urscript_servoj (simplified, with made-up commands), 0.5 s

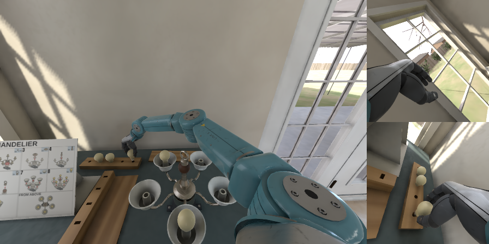R joints 104 38 -112 52 101 -38 5, 722 -352 91, 0 0 -100, 99 14 0, 37, tips 15 19 124, 22 72 125, 4 72 125. L joints 154 43 -62 39 70 -87 -7, 534 472 699, 57 0 -82, -82 0 -57, 30, tips 16 -24 124, 21 -69 125, 4 -69 125. Torso joints 214. Base. Head -54 25. Camera 162 -75 540, 53 -74 -42, -81 -58 0
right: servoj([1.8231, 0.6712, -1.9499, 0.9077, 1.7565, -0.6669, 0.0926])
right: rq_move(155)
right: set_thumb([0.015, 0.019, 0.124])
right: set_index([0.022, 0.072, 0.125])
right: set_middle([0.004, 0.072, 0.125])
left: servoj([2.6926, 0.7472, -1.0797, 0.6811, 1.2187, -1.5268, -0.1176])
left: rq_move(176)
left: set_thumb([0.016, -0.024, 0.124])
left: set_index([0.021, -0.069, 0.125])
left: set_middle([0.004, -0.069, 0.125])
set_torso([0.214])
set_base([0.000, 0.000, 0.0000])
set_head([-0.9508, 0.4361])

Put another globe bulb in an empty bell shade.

right: servoj([1.9174, 0.8615, -1.7942, 1.1649, 1.9442, -0.8848, -0.4165])
right: rq_move(195)
right: set_thumb([0.016, 0.035, 0.121])
right: set_index([0.020, 0.062, 0.123])
right: set_middle([0.004, 0.067, 0.124])
left: servoj([2.6931, 0.7468, -1.0797, 0.6792, 1.2187, -1.5266, -0.1189])
left: set_thumb([0.016, -0.025, 0.124])
set_base([0.000, 0.000, 0.0004])
